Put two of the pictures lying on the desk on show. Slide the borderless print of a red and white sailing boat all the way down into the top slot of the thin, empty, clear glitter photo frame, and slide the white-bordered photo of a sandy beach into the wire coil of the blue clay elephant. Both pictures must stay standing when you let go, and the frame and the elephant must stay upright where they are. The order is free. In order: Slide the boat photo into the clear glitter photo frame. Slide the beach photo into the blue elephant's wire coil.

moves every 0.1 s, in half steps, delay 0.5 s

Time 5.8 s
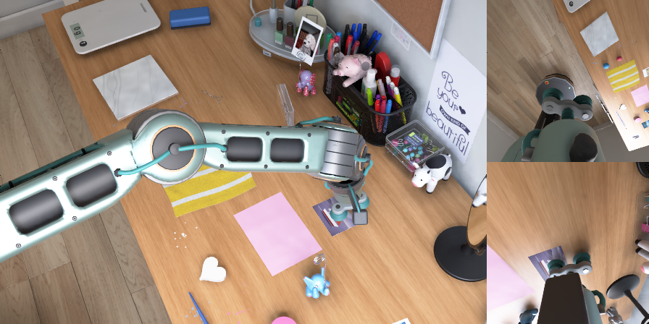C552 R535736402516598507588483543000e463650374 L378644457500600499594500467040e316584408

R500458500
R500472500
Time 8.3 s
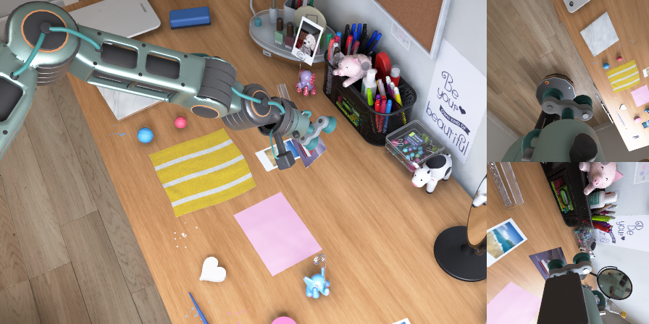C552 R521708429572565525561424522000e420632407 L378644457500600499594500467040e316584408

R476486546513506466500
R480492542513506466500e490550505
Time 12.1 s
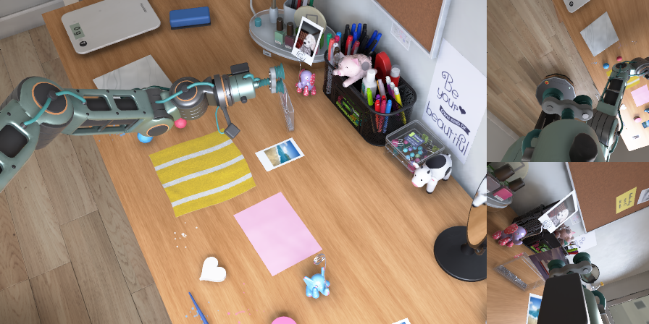C552 R506705461598494519497401484000e404671411 L378644457500600499594500467040e316584408

R500506500494500498500
R499506502493500497500
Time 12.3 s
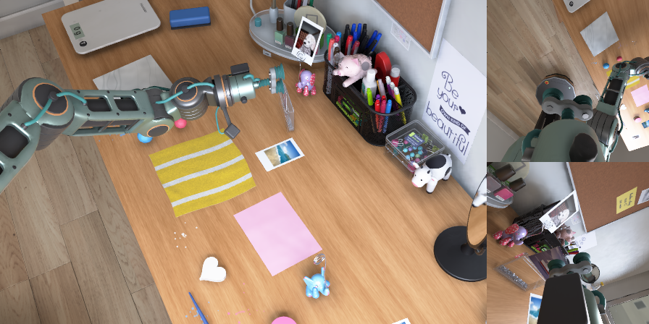C552 R506706461598494519497401484000e404671411 L378644457500600499594500467040e316584408

R499504502
hold
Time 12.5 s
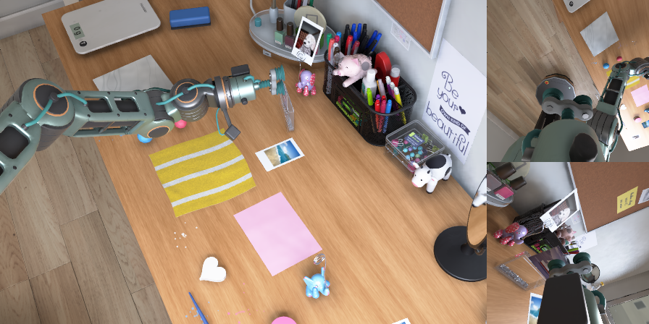C552 R506706461598494519497401485000e404672411 L378644457500600499594500467040e316584408

R500500500500500500500
hold
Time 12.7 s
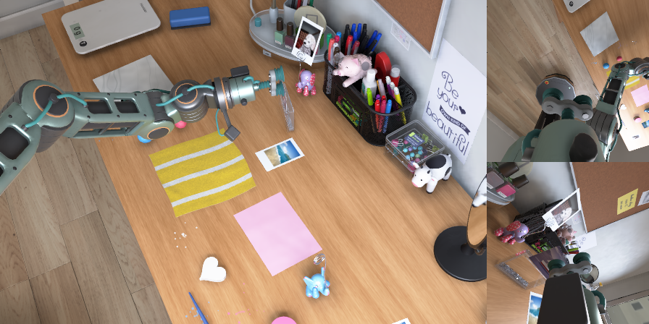C552 R506707461598494519496401487000e404672410 L378644457500600499594500467040e316584408

hold
hold
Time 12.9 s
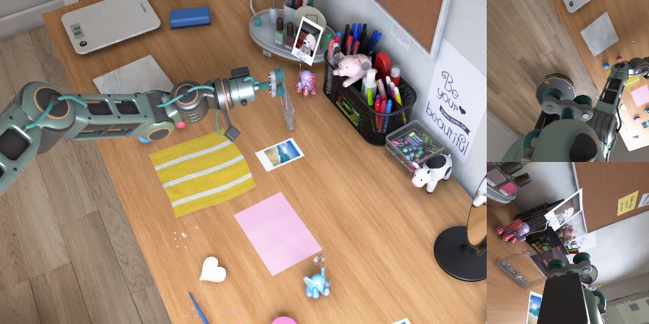C552 R506707461598493519495401490000e404673410 L378644457500600499594500467040e316584408

hold
hold
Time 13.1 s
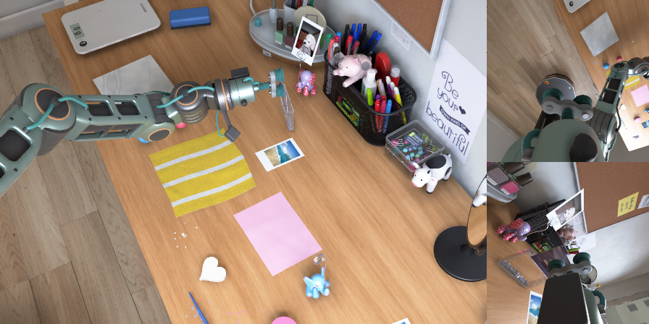C552 R506708461598493519495401491000e404674410 L378644457500600499594500467040e316584408

hold
R499498502496500499500
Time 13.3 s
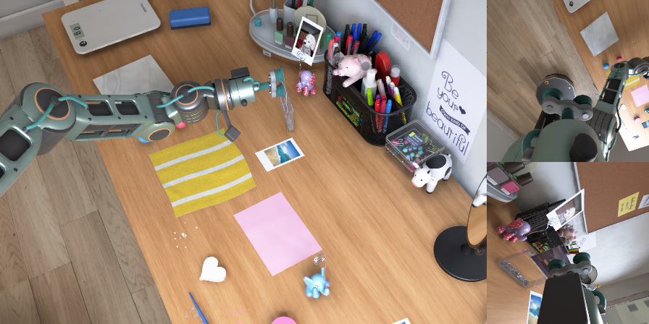C552 R506708461598494519495401491000e404673410 L378644457500600499594500467040e316584408

R499498504494500498500
R498498506496500499500
R498500506498500499500
hold
R500502500
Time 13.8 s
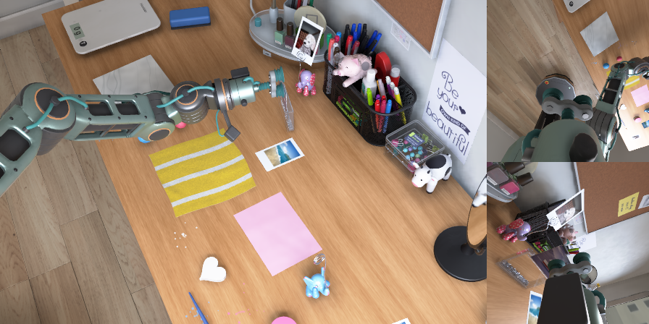C552 R506708461598494519495401491000e404673410 L378644457500600499594500467040e316584408

R500502500502500501500
R500502500
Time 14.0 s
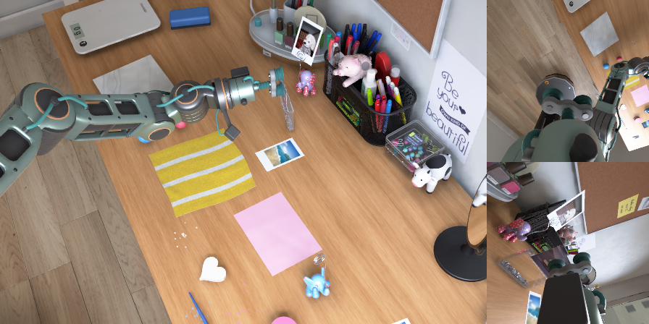C552 R505708462598493519495400493000e404674410 L378644457500600499594500467040e316584408

R500502500503500499500
R501504498504500500500
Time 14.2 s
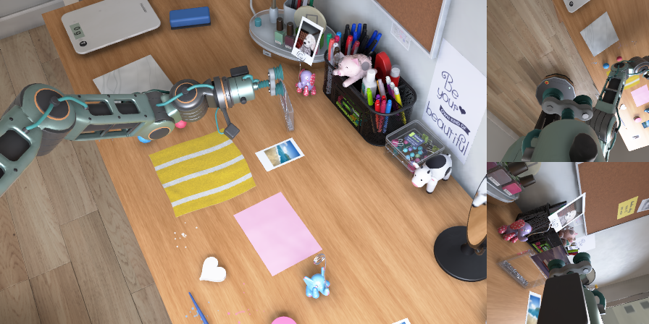C552 R505708462598494519495400494000e404674410 L378644457500600499594500467040e316584408

hold
hold
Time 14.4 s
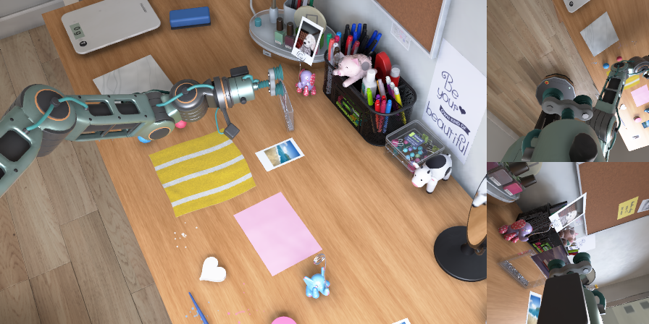C552 R505708462598494519495400494000e404674410 L378644457500600499594500467040e316584408

hold
R498500499
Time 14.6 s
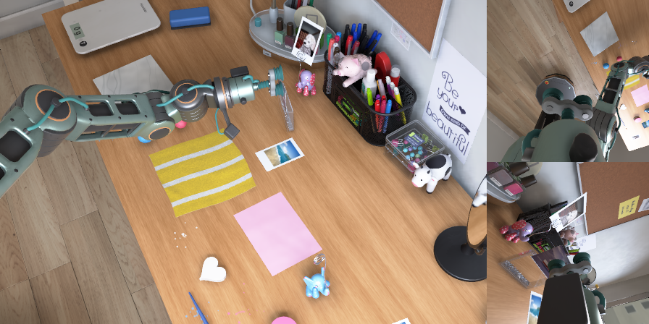C552 R505708463598494519495400493000e405674410 L378644457500600499594500467040e316584408

R499504497503502499500
R501506496504502500500
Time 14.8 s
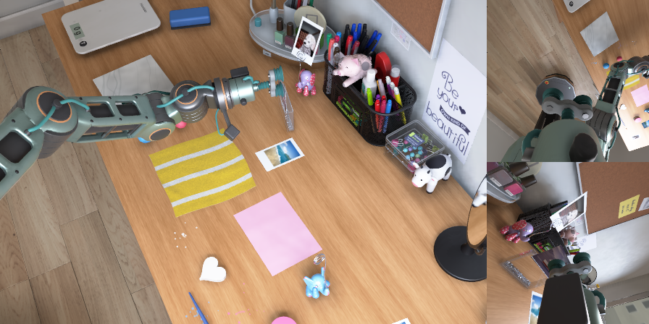C552 R505709462598494519495400492000e405675409 L378644457500600499594500467040e316584408

R501504496506500500500
R498504499
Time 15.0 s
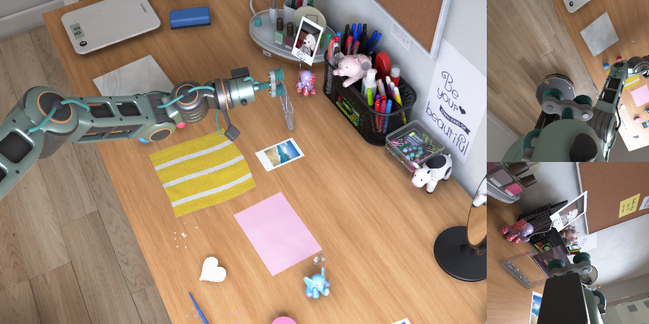C552 R505709462598494519495400491000e405675409 L378644457500600499594500467040e316584408

R498502499502500501530
hold
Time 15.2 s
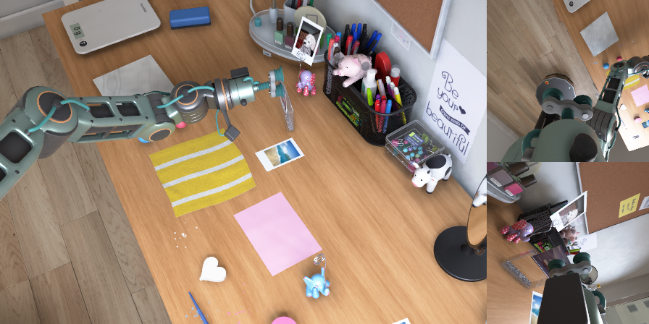C552 R505709462598494519495401491000e405675409 L378644457500600499594500467040e316584408

R500500500
hold
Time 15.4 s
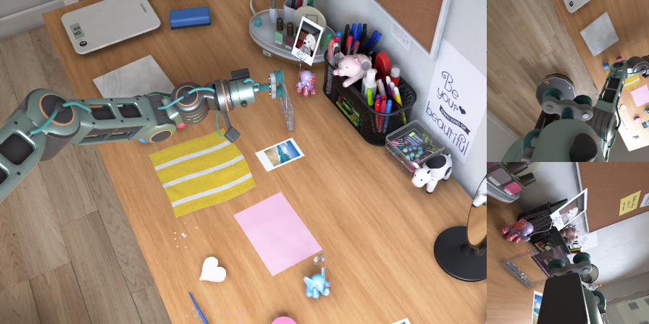C552 R506710462598493518495401489000e406676409 L378644457500600499594500467040e316584408

hold
R498500499
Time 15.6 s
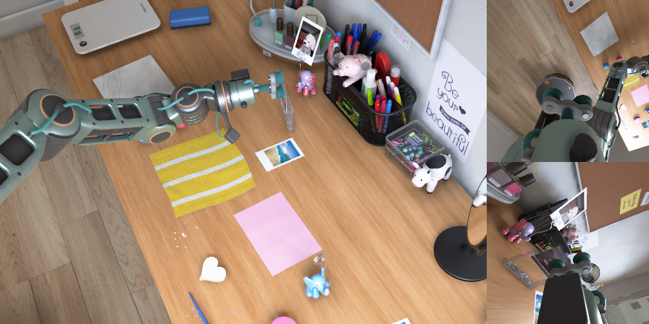C552 R505710462598494518496401488000e406676409 L378644457500600499594500467040e316584408

R496500499
R494498500
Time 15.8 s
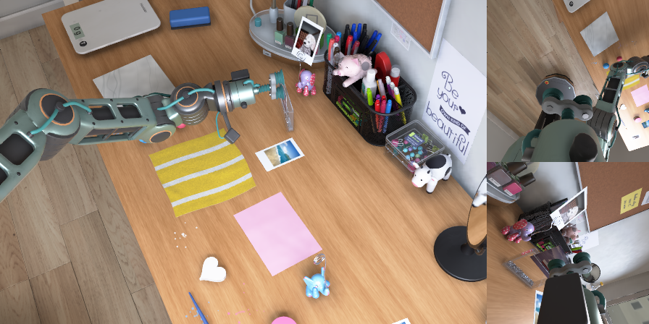C552 R505710462598494518496401488040e406676409 L378644457500600499594500467040e316584408

R492498499
R493500497
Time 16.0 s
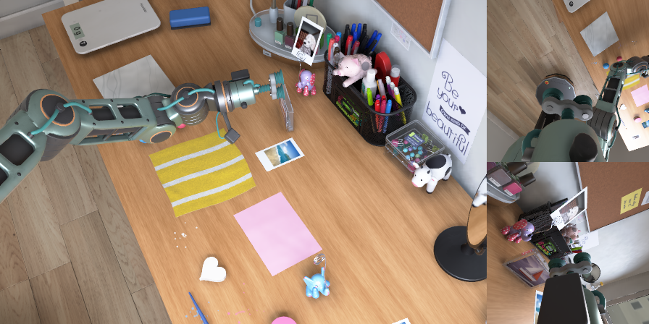C552 R505710462598494518496401488040e406676409 L378644457500600499594500467040e316584408

R494500498
hold
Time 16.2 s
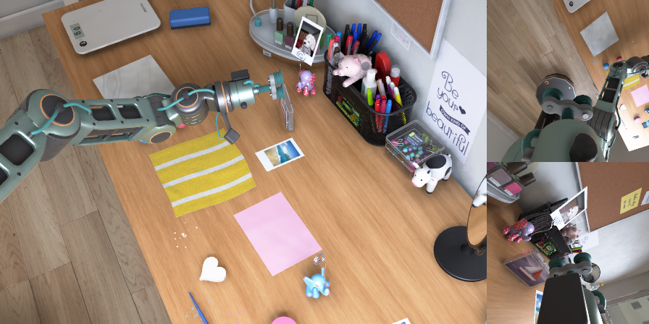C552 R505710462598494518496401488040e406676409 L378644457500600499594500467040e316584408

hold
hold
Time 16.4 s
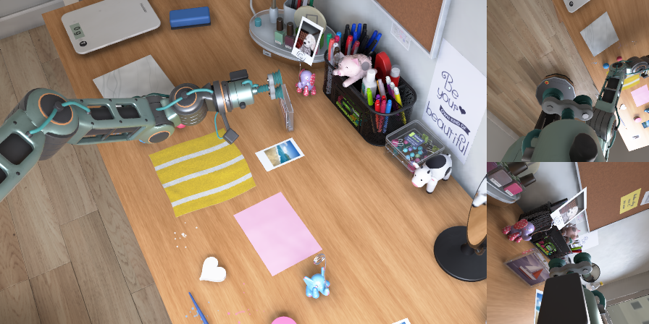C552 R504710462598494518496401487040e405676409 L378644457500600499594500467040e316584408

R478494496500502500500
R459490491504504501500
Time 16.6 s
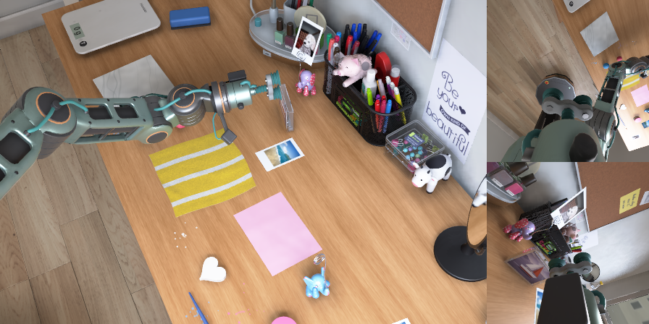C552 R504710461598494518496401488040e404675409 L378644457500600499594500467040e316584408

R465488491513510505500
R484488492521518508500
R497490492526522510500
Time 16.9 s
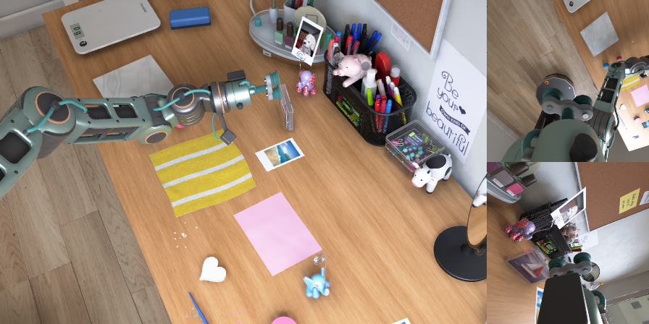C552 R503710461598494518496401487040e404675410 L378644457500600499594500467040e316584408

R501492492528524511500
R501490492526524510500
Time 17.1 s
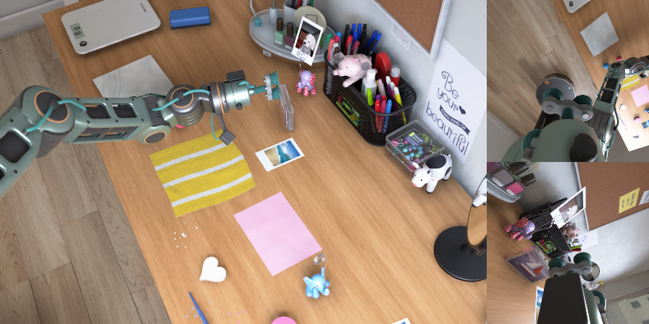C552 R502710461598494518496401488040e402674410 L378644457500600499594500467040e316584408

R499490491526522510500
R499492491528522511500
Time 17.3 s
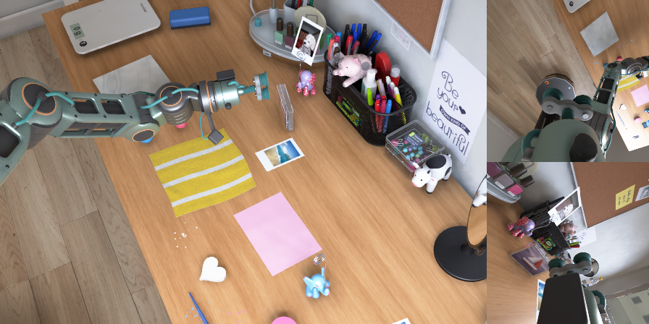C552 R498708460599495514497401483040e399671412 L378644457500600499594500467040e316584408

R502494490528524511500
R504496489526524510500
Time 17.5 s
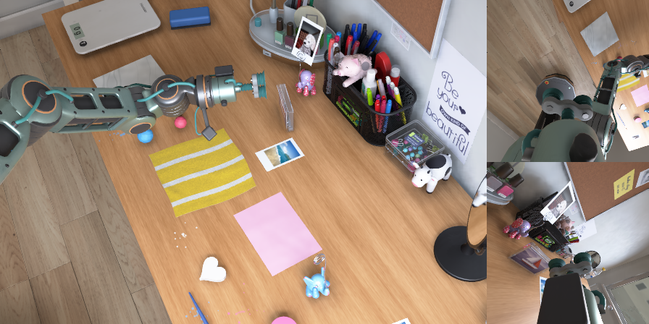C552 R497707459600498506499404474040e400670412 L378644457500600499594500467040e316584408

R504498489526522510500
R502498488528522511500
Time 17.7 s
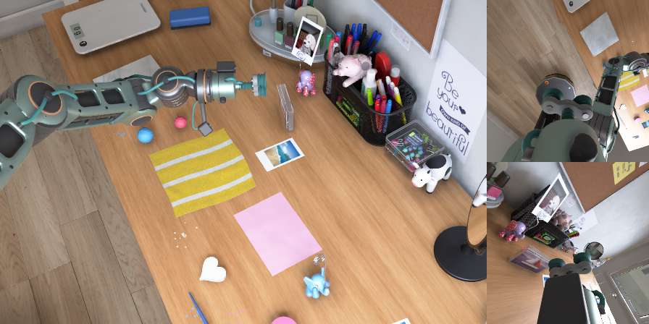C552 R497706458600501497500407464040e402670411 L378644457500600499594500467040e316584408

R502496488529522509500
R504498489527524508500
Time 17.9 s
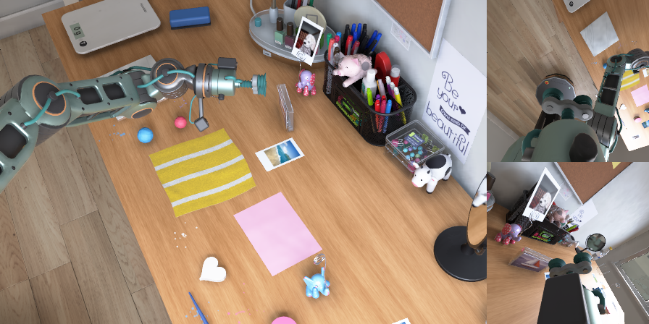C552 R497705457599506489501411454040e404670411 L378644457500600499594500467040e316584408

R507502488526524510500
R507502488528522511500
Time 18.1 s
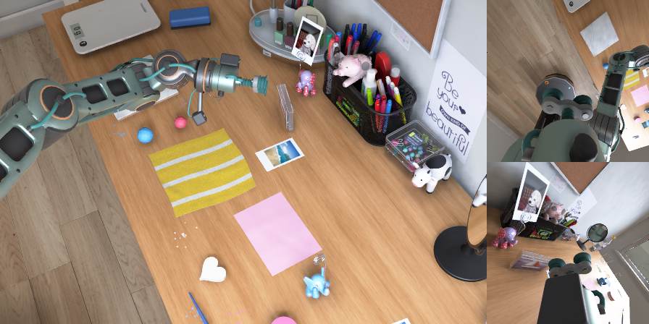C552 R497705456597512481499416445040e407672410 L378644457500600499594500467040e316584408

R507500488528522511500
R505504487525522512500
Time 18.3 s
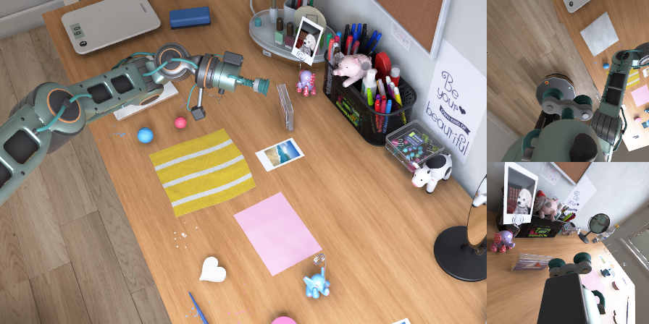C552 R498705455595518474498423436040e409673409 L378644457500600499594500467040e316584408

R507504488526522510500
R507504488528524511500
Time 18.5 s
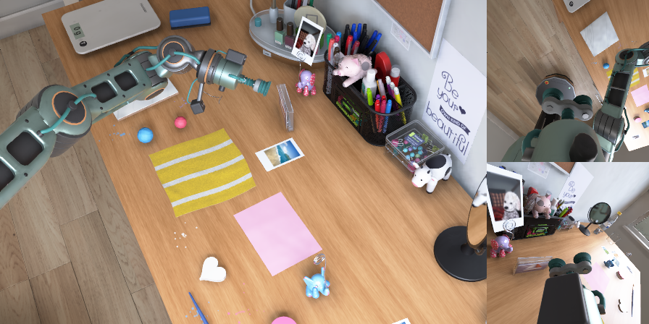C552 R498705453592524468494430429040e412674408 L378644457500600499594500467040e316584408

R507506488528524511500
R507508488528522511500
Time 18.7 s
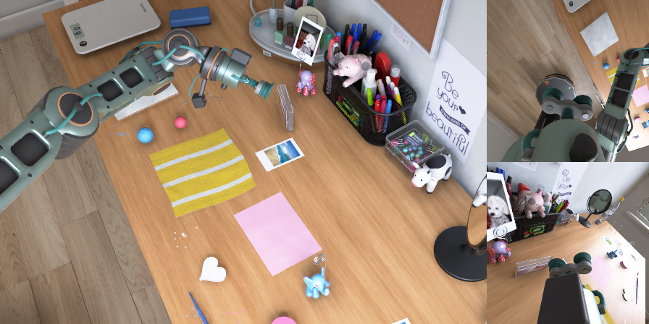C552 R499705452587532463490438422040e415673407 L378644457500600499594500467040e316584408

R507506488528522511500
R506506490526522510500e518478498
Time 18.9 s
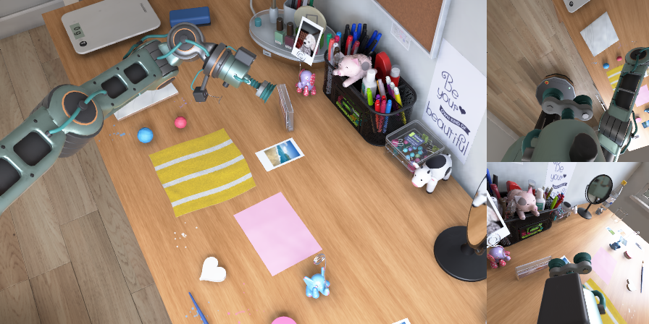C552 R500705450583539460486445418040e417672407 L378644457500600499594500467040e316584408

R506510490526522510500e516478498
R506510490528522511500e520486493
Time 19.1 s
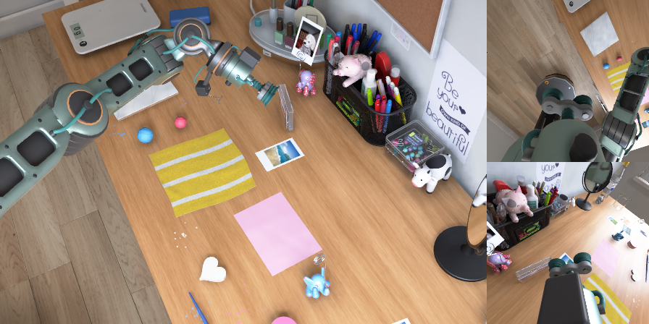C552 R501706449577547457480453414040e420670406 L378644457500600499594500467040e316584408

R507510488528522511500e523488491
R509510488526522510500e519478494
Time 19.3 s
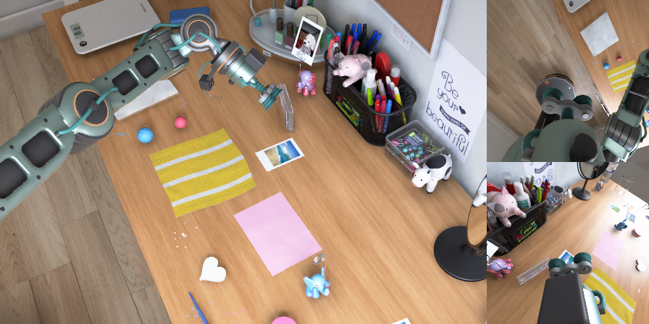C552 R501707448571555456474462411040e423669406 L378644457500600499594500467040e316584408

R507510488526524510500e519476494
R504512489528524511500
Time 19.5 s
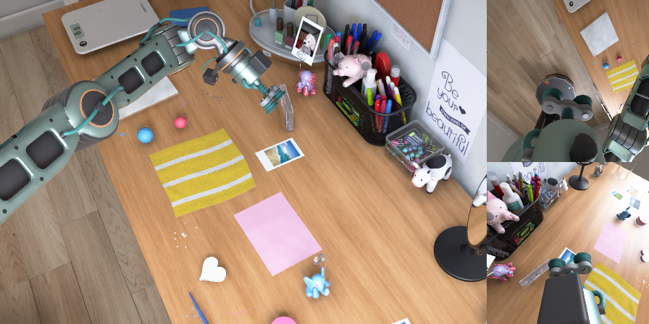C552 R502708446565562456468470410040e425667405 L378644457500600499594500467040e316584408

R505512491528522511500e525486490
R508512490526522510500e523482490
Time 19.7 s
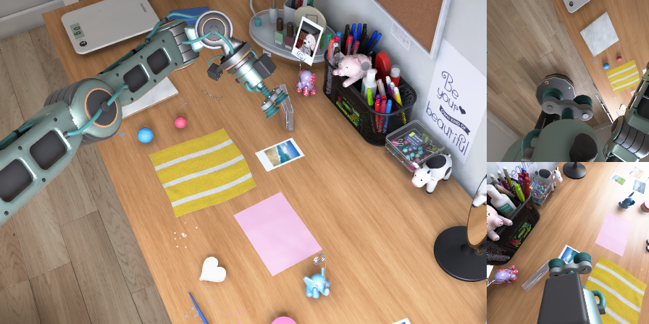C552 R503709445559569458461479410040e427665404 L378644457500600499594500467040e316584408

R505512491526522510500e521486489
R504514491526522510500e525486486
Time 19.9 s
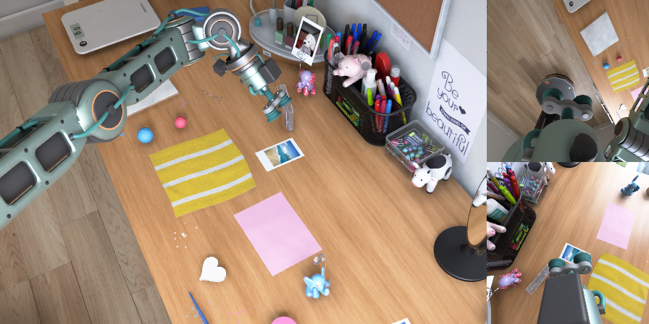C552 R504710444553575461454486412040e429663404 L378644457500600499594500467040e316583408

R505514493526522510500e524484488
R504514495528522511500e528482483
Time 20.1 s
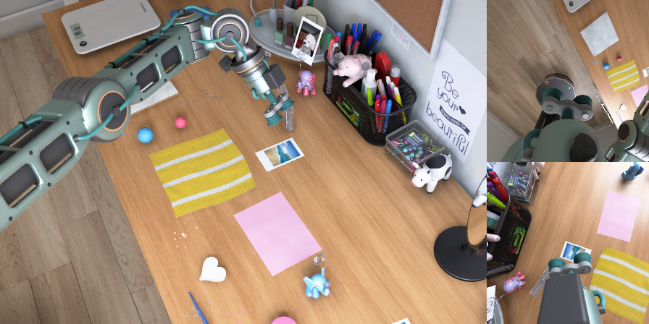C552 R504712443546582465447494416040e431662403 L378644457500600499594500467040e316583408

R502514494527522513500e531480480
R502514494525522512500e536476473
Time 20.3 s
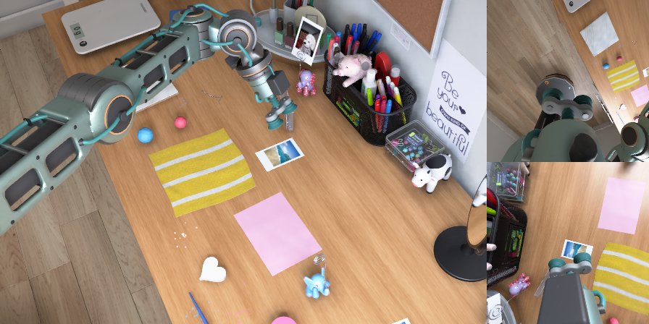C552 R505713441540587470440500420040e434660402 L378644457500600499594500467040e316583408

R502516494526522510500e550470459
R500514496524520509500e564466443
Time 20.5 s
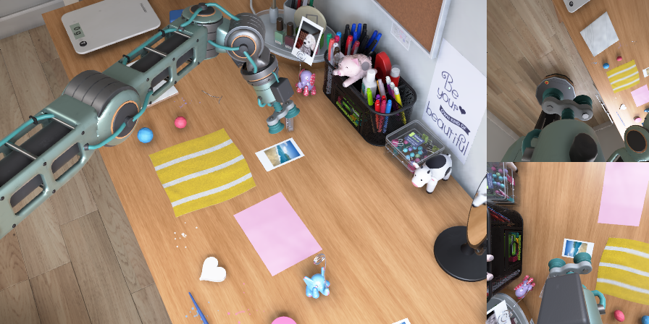C552 R506715440534591476433506426040e436658400 L378644457500600499594500467040e316583408

R500508500522518509500e563470436
R501504503519514507500
